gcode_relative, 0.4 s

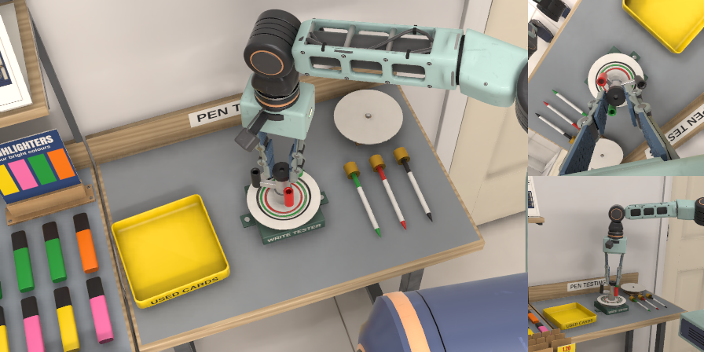R 543 170 133, 0 0 -100, 49 87 0, 28. Base. Camera -150 302 1159, 55 -8 -83, -23 -97 -6

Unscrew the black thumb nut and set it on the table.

G91 G1 X0.0 Y0.0 Z0.0 A-0.1 B0.4 C45.2 S18.0
